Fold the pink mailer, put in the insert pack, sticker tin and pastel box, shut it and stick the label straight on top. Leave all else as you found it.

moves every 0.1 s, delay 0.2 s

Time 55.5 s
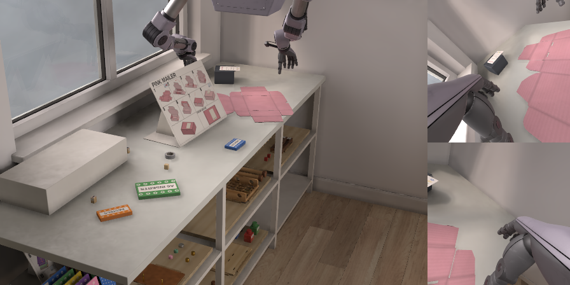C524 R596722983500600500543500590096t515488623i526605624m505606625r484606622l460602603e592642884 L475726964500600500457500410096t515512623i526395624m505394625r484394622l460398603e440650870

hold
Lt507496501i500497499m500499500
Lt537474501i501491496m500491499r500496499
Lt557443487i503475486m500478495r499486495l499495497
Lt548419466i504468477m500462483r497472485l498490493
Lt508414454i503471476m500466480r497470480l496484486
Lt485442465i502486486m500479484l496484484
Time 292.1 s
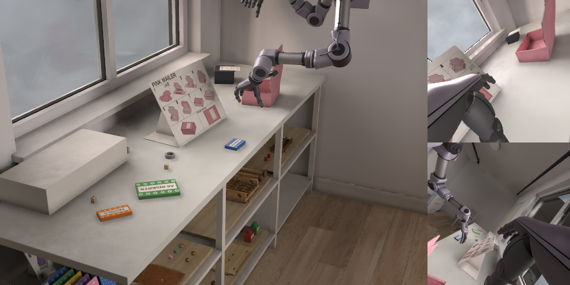C524 R556649996476582448466443425096t515488623i526606624m505607626r484607621l460602603e642662999 L545726864505600505559501419096t515537608i529369607m505371609r483383610l460397602e633660829

hold
B500502500
Ll499497496 B500507498
Ll499497496 B499513497
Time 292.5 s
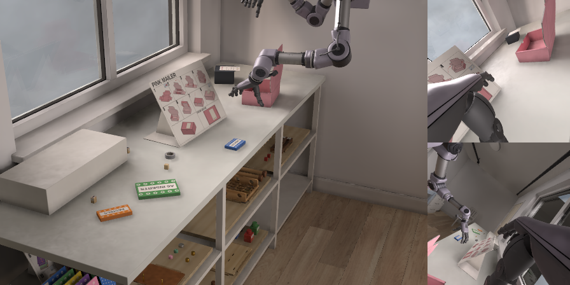C524 R556649996476582448466443425096t515488623i526606624m505607626r484607621l460602603e642662999 L545726864505600505559501419096t515538607i529368604m505367605r481367602l456380588e632660829

Ll499497496 B499519495
Ll499497496 B499525494
Ll499497495 B499530493
B498535492
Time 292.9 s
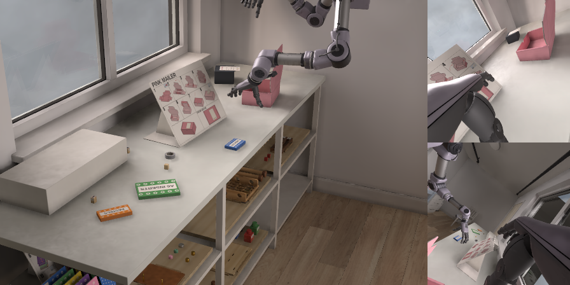C524 R555649991476582448466443426096t515488623i526606624m505607626r484607621l460602603e642662999 L543726859505600505558501418096t515538607i529368604m505367605r481367602l456378586e630660823

B498540490
B498544489
B498548488
B497553486
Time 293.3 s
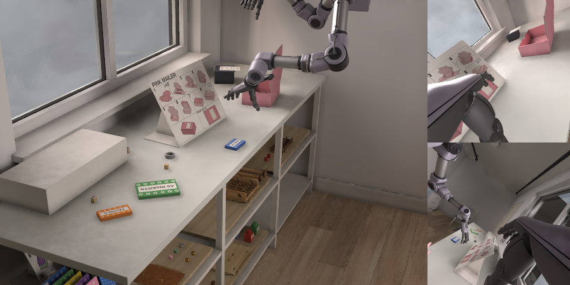C524 R553649978474582449463443427096t515488623i526606624m505607626r484607621l460602603e641662999 L537726846506600504555500417096t515538607i529368604m505367605r481367602l456377584e624660808

B497557486
B497561485
B497566484
B497567483
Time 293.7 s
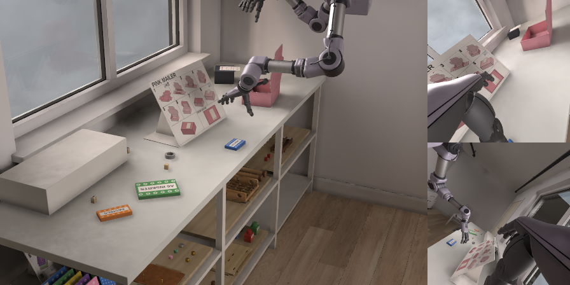C524 R551649962472582450461443428096t515488623i526606624m505607626r484607621l460602603e640662987 L531726831506600504553501415096t515538607i529368604m505367605r481367602l456377584e614660787

B497570483
B497574481
R499500498 B497575481
B497576481
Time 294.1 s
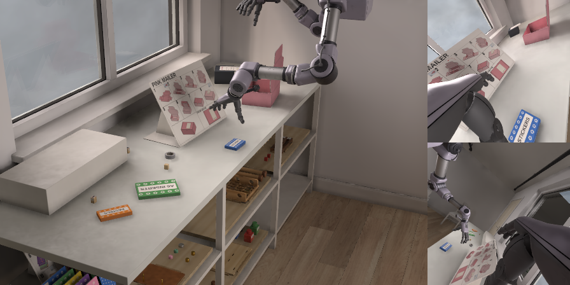C524 R546649936470582451457443430096t515488623i526606624m505607626r484607621l460602603e636662959 L518726807506600504548500412096t515538607i529368604m505367605r481367602l456377584e600660761

B497578481
B497579481
B497579481
B497579480
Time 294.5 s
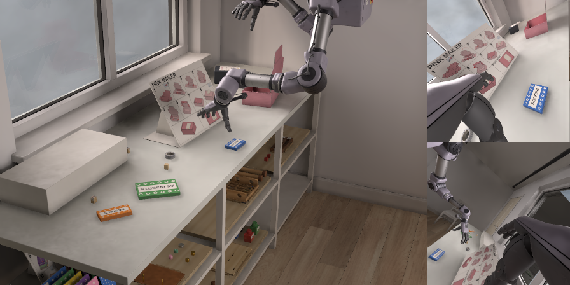C524 R540649915467582453454442433096t515488623i526606624m505607626r484607621l460602603e631662930 L506726786506600503543500410096t515538607i529368604m505367605r481367602l456377584e584660734

B497579480
B497578480
B497576481
B497575482
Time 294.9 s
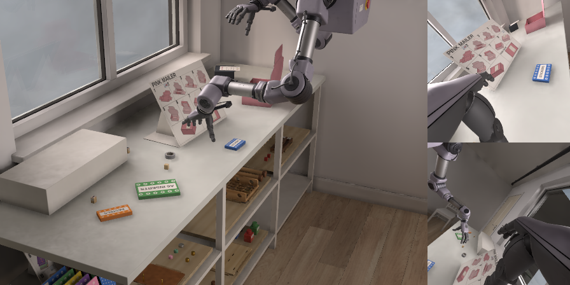C524 R532649890465582455450442435096t515488623i526606624m505607626r484607621l460602603e624662900 L491726764506600503538500408096t515538607i529368604m505367605r481367602l456377584e566660707

B497572482
B497571482
B497569483
B497564485
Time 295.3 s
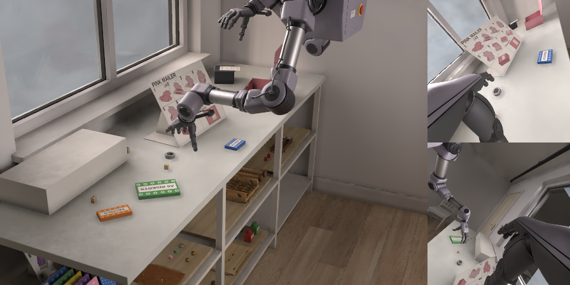C524 R524649868462582457447443438096t515488623i526606624m505607626r484607621l460602603e616662873 L476726744507600503533501406096t515538607i529368604m505367605r481367602l456377584e548660683

B497560485
B498558485
B498554487
B498550488
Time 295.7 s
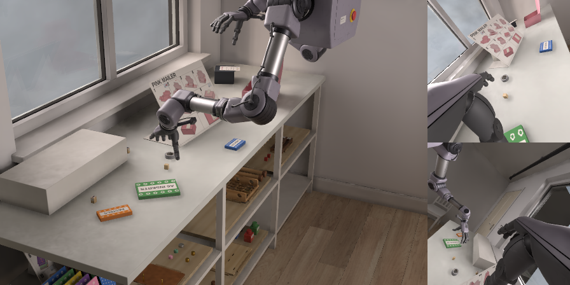C524 R515649848460582458444443440096t515488623i526606624m505607626r484607621l460602603e608662850 L462726727507600502529500404096t515538607i529368604m505367605r481367602l456377584e532660664

B498544489
B498539490
B498534491
B498530492
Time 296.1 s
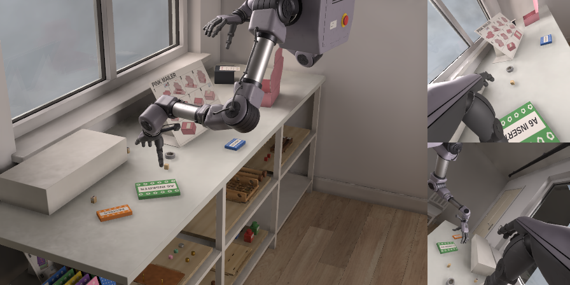C524 R507649832459582460442443443096t515488623i526606624m505607626r484607621l460602603e601662833 L450726713507600502525501403096t515538607i529368604m505367605r481367602l456377584e519660649

B499525494
B499519496
B499514497
B499508498
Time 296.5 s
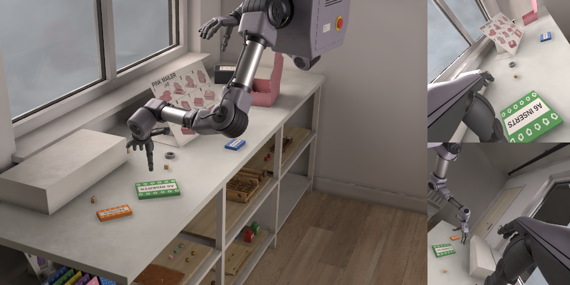C524 R504649825458582461441443444096t515488623i526606624m505607626r484607621l460602603e597662824 L444726707507600502524501403096t515538607i529368604m505367605r481367602l456377584e512660642

hold
hold
hold
L507511506t500499501i500503503m500503503r500504503l500501502
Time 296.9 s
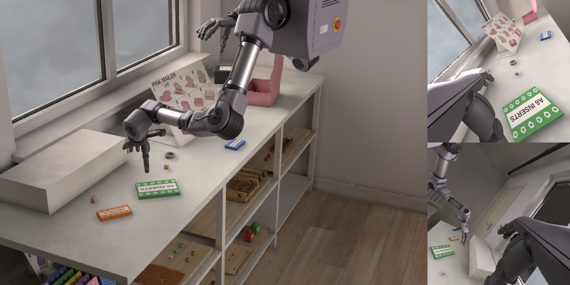C524 R503649823458582461440443444096t515488623i526606624m505607626r484607621l460602603e596662822 L442726705507600502523501403096t515538607i529368604m505367605r481367602l456377584e510660640

L514522511t500497502i499505505m500505505r501506505l501503503
L519530516m500505505l501504505
L518529515499500500500t500495503i499505505m500506505r501506505l501503504
L517528515t500495504i499505504m500506504r501505504l501503503
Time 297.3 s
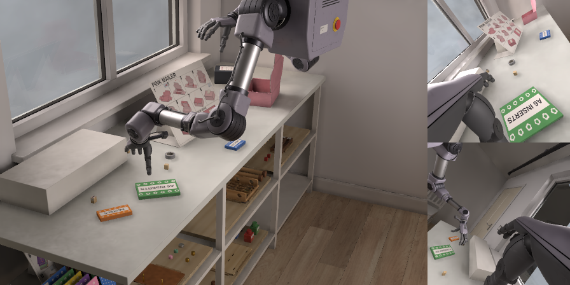C524 R503649823458582461440443444096t515488623i526606624m505607626r484607621l460602603e596662822 L446732708507600502523501403096t515536608i529371608m505370609r482371606l456379587e515665646

L517526514499500500500t500496505i499506504m500506504r500504504l501505505
L511517509t500496505i499506504m500505504r500504504
L504506503t500496504r500504503
Lt499492504m500501500
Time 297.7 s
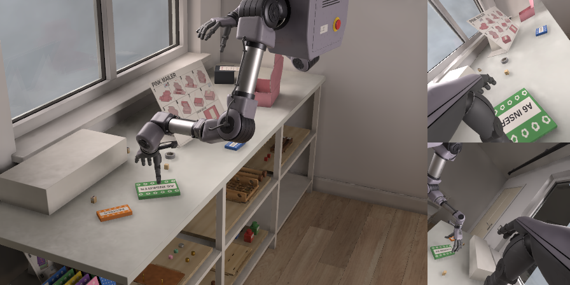C524 R503649823458582461440443444096t515488623i526606624m505607626r484607621l460602603e596662822 L453743714507600501523499403096t515530613i528378613m505378615r482377611l457384593e521670655

Lt499501500i500499500m500501501
Lt500498501i500499500
Lt500490505i500506503m500505502
Lt500502499i500501501m500500499
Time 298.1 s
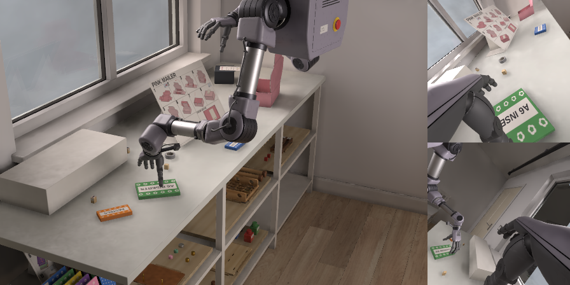C524 R503649823458582461440443444096t515488623i526606624m505607626r484607621l460602603e596662822 L453743714507600501523499403096t515526617i528380615m505380617r482380613l458386594e521670655

L499499499t499500500i500502501m500501500
Lt500503498i500503503m500503503r501505504l501505504
Li500501501m500500501r500502501l500501501
Lt501503499i500498499m500497499r500499499l500499499
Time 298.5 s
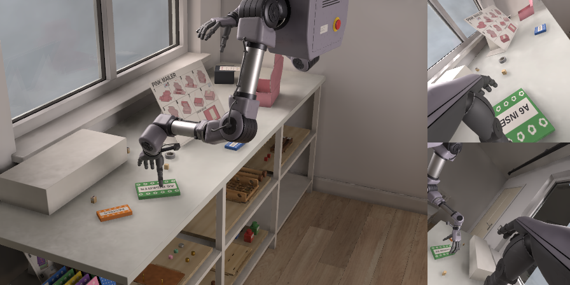C524 R503649823458582461440443444096t515488623i526606624m505607626r484607621l460602603e596662822 L453743714507600501523499403096t514524618i527383617m505382617r483381613l458386594e521670655

hold
L500505500t500501499m500499499
L500513500
L500520501t500499499i500503502m500503502r500503502l500499500
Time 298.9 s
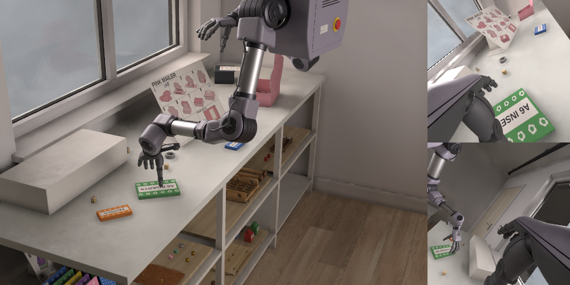C524 R503649823458582461440443444096t515488623i526606624m505607626r484607621l460602603e596662822 L453743714507600501523499403096t516523619i527382617m505380617r483381613l458388596e521670655

L500522501t500500499i500501501m500501501r500501501l500498499
L501519500t500498500i500502501m500502501r500502502l500501500
L500515500m500501501
L500510500l500500499
